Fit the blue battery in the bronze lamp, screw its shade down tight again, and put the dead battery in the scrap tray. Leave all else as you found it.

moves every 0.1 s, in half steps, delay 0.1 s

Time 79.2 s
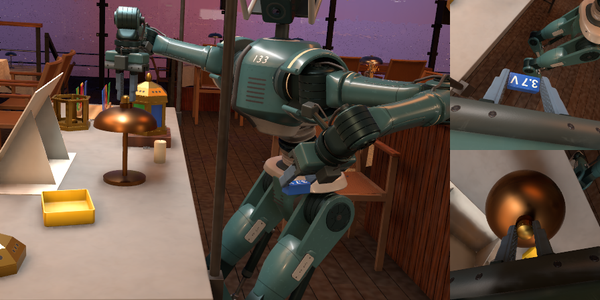C514 R435559626500600500596500471031e435523698 L538575510466567567589500545051e611532524

hold
hold
R500500500499508502513
R500498500499546502500
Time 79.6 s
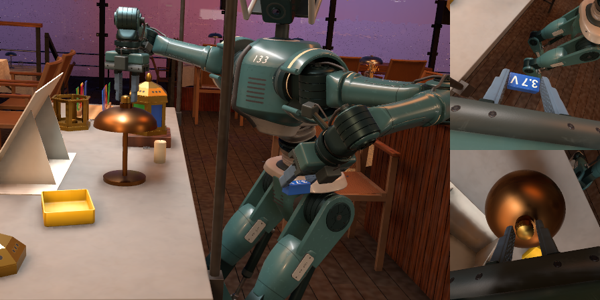C514 R435559625500600500595500469036e435523698 L538575510466567567589500545051e611532524

R500498500500586500500
R500498500500604500500e503486502
R498500499500608500500
R500500500500610500500
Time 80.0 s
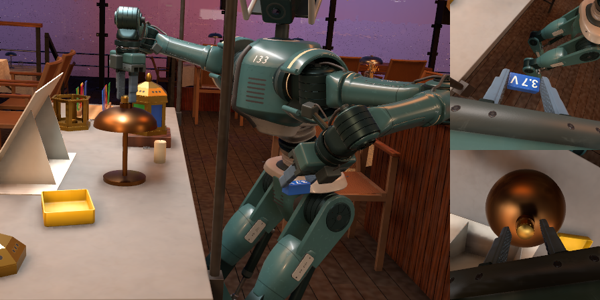C514 R435559625500600500551500414048e435521699 L539575510466567567589500545051e611532524

R500500500499608502500e504484505
R500500500499608502500
R500500500498608499500
R500500500498610499500
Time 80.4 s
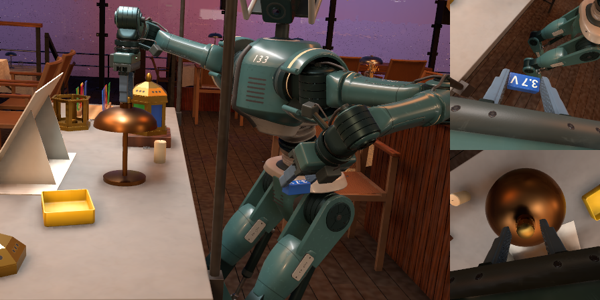C514 R435559625500600500472500404048e436518699 L539575510466567567589500545051e611532524

R500500500499610502500e507480504
R500500500499608502500
R500500500500608500500
R499500502500608500500
